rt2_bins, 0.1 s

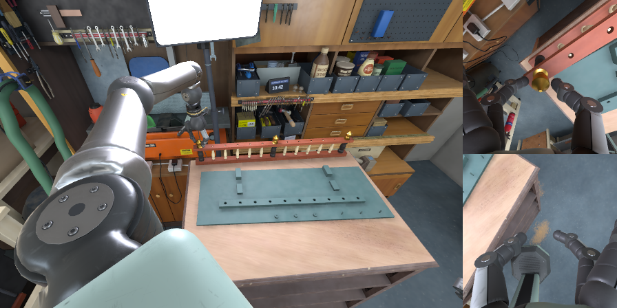R 533 -203 220, 43 -1 -90, -2 -100 0, 40, tips 0 -30 145, 23 102 129, 0 28 147, -23 103 129. L 474 690 136, 0 0 -100, 21 -98 0, 33, tips 0 26 145, 23 -102 129, 0 -25 146, -23 -102 129. Base. Head 48 42. Camera 112 64 703, 49 55 -67, 74 -67 0

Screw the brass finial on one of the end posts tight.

0 128 128 128 128 128 128 173 128 128 128 128 128 128 128 128 128 128 128 128 128 128 128 128 128 127 198 128 126 128 128 128 128 128 131 128 128 128 128 128 128 128 128 128
